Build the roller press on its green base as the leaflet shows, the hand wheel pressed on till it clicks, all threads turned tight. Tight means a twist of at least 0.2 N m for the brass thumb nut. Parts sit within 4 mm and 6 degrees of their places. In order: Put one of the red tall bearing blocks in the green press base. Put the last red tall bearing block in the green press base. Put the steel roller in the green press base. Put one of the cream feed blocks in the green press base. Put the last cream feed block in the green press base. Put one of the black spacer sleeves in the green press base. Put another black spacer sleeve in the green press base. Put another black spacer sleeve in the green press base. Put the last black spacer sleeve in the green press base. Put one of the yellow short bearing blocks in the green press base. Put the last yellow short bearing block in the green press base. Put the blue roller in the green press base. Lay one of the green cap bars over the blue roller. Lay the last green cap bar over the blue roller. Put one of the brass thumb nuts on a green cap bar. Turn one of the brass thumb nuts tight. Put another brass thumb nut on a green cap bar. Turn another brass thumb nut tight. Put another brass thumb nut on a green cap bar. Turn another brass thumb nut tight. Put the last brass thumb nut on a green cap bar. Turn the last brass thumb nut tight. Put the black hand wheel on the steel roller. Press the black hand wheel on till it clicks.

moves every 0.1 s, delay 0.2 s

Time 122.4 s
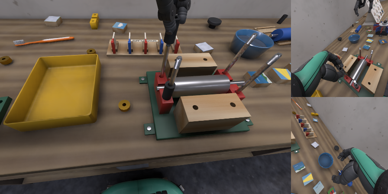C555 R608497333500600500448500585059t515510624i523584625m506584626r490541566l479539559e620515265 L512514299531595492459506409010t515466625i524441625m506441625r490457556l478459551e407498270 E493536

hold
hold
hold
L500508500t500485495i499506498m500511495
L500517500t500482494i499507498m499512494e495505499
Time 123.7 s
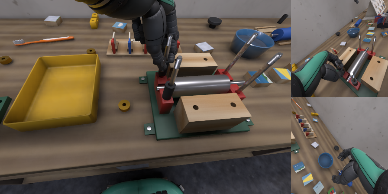C555 R608497333500600500448500585059t515510624i523584625m506584626r490541566l479539559e620515265 L512531299531595492459506409009t515465625i524441625m506441625r490457556l478459551e403505270 E493536

hold
hold
Lt500493498i499502499m500506497
Lt500501500i500501500m500501500
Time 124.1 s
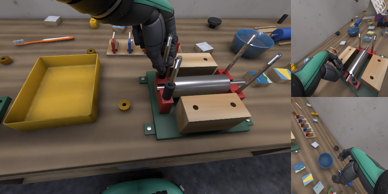C555 R608497333500600500448500585059t515510624i523584625m506584626r490541566l479539559e620515265 L512533299531595492459506409009t515465625i524441625m506441625r490457556l478459551e403506270 E493536

Li500499500m500499500
Lt500502500i500498500m500498500
Lt500502500i500497500m500498500
L500500500t500503500i500497500m500497500
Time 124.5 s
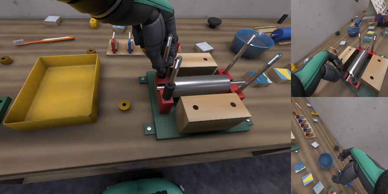C555 R608497333500600500448500585059t515510624i523584625m506584626r490541566l479539559e620515265 L512533299531595492459506409012t515467625i524440625m506440626r490457556l478459551e403506270 E493536

Lt500508499i500492500m500492499r500502503l500500502
Lt500507500i500494501m500493500r500501503l500501503
Li500496500r500502506l501502506
Lt500501500r500501504
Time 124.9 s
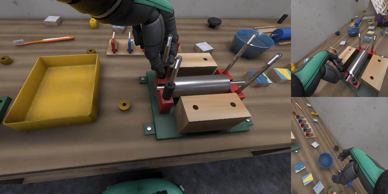C555 R608497333500600500448500585059t515510624i523584625m506584626r490541566l479539559e620515265 L512534299531595492459506409023t515472624i524434625m506434625r490458557l478459552e403506271 E493536

Ll500500503
Lr500500502l500500502
L500494500r500500502l500500502
L500485499r500500502
L500472499r500500502
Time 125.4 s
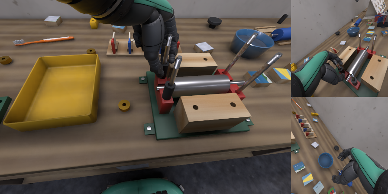C555 R608497333500600500448500585059t515510624i523584625m506584626r490541566l479539559e620515265 L512534299531595492459506409028t515474624i524432625m506431626r490459562l478460557e403506271 E493536

L500461499l501500501e504483498
L491456501e500482492
L475458503501499502500r500501501
L457469506501499505500
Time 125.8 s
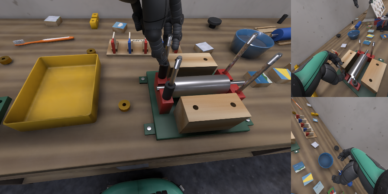C555 R608497333500600500448500585059t515510624i523584625m506584626r490541566l479539559e620515265 L512526299531595492459506409028t515474624i524432625m506431626r490459565l478461559e405502270 E493536

L444481508501498506500
L438492508501498507500
L437496508501498507500e470510469
L437496508501498507500
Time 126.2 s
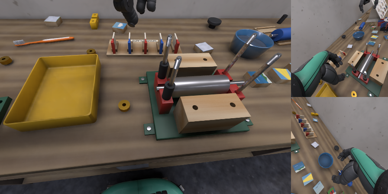C555 R608497333500600500448500585059t515510624i523584625m506584626r490541566l479539559e620515265 L497510301527596494460505408028t515474624i524432625m506431626r490460566l479461560e398500263 E493536

L437495508501497507500
L437495508501498507500
L437495508501498507500
L437496508501498507500
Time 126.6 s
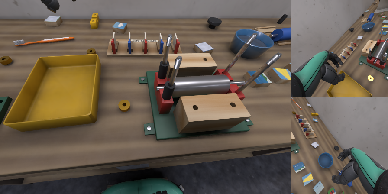C555 R608497333500600500448500585059t515510624i523584625m506584626r490541566l479539559e620515265 L471509305518598497463504407028t515474624i524432625m506431626r490460566l479461560e386504251 E493536

L437496508501497507500e489506476
L439495508501497507500
L441495507501498507500
L450496506500498506500
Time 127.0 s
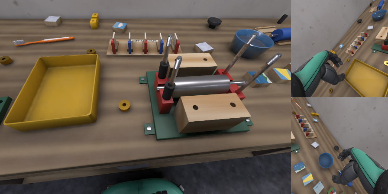C555 R608497333500600500448500585059t515510624i523584625m506584626r490541566l479539559e620515265 L444507308509600499465502406028t515474624i524432625m506431626r490460566l479461560e380509240 E493536

L464498505500498505500
L480498503
L492499501
hold
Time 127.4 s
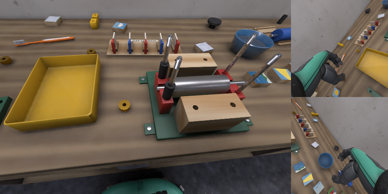C555 R608497333500600500448500585059t515510624i523584625m506584626r490541566l479539559e620515265 L425505311502600499468500405028t515474624i524432625m506431626r490460566l479461560e378511235 E493536

hold
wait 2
R500499499 L501499500
R500493498e497497503 L501493499501500500500e500498501
R500484497501500500500e495490504 L500485497e502494503
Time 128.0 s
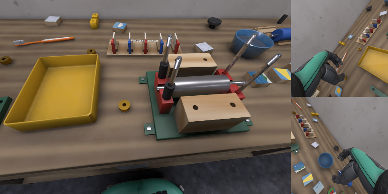C555 R608497333500600500448500585059t515510624i523584625m506584626r490541566l479539559e620515265 L421505311500600500469500405028t515474624i524432625m506431626r490460566l479461560e378511235 E493536

R500476497e492483505 L500476496501500500500e503489506
R501472497e491476505 L500472497e506485508
R501473499e493474501 L500473499e506482506
R500479500e496478498 L500480500e505483501
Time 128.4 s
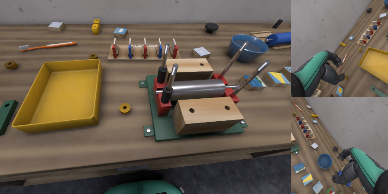C554 R608496334500600501448499585059t515510624i523584625m506584626r490541566l479539559e618515268 L421504312500600501469501405028t515474624i524432625m506431626r490460566l479461560e379512238 E493536

R500481501e496479498 L500481501e504484501
R500482501e496480498 L500482501e504485501
R500483500e496481498 L500483500e504485501
R500481500e496479498 L500481500e505484501
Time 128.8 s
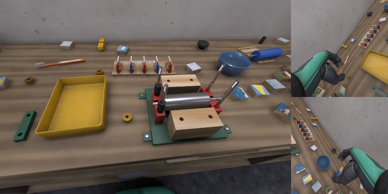C550 R607498340500600501448499585059t515510624i523584625m506584626r490541566l479539559e614518275 L420506318500600501469501405028t515474624i524432625m506431626r490460566l479461560e380518245 E493536

R500481501e495478499 L500481501e506484503
R500483502e495479498 L500484502e506486503
R499490503499500500500e498483496 L500490502499500500500e505489501
R500497503 L500497502e504497502
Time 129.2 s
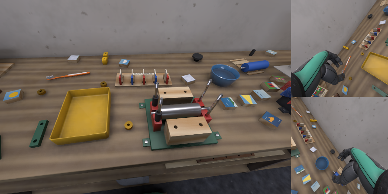C548 R607501344500600501448499585059t515510624i523584625m506584626r490541566l479539559e612519278 L420509322500600501469501405028t515474624i524432625m506431626r490460566l479461560e382522250 E493536

Le503503504
L500502501
hold
hold
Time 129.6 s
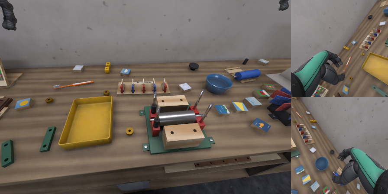C546 R606507350500600500448500585059t515510624i523584625m506584626r490541566l479539559e611524281 L419516327500600500469500405028t515474624i524432625m506431626r490460566l479461560e383529255 E493536

hold
B499496501
B498488504
R501500500 B497478507
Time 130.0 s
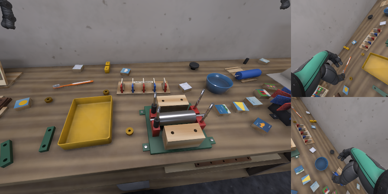C546 R606506349500600500448500585059t515510624i523584625m506584626r490541566l479539559e611524281 L419515327500600500469500405028t515474624i524432625m506431626r490460566l479461560e383529255 E493536

R504501500500500500500 L504497500500500500500 B497469510
B496461512
B495455514
B494450515
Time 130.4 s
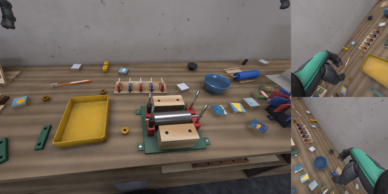C546 R606506349501600500448500585059t515510624i523584625m506584626r490541566l479539559e612524281 L419515327500600500469500405028t515474624i524432625m506431626r490460566l479461560e384529255 E493536

L501499499 B494446517
B494443518
B494442518
B494443517
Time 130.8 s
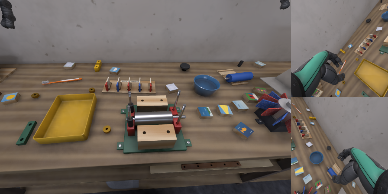C546 R606506349501600500448500585059t515510624i523584625m506584626r490541566l479539559e611524281 L419515327500600500469500405028t515474624i524432625m506431626r490460566l479461560e384529255 E493536

B494445517
B494449516
B494454514
B495461512
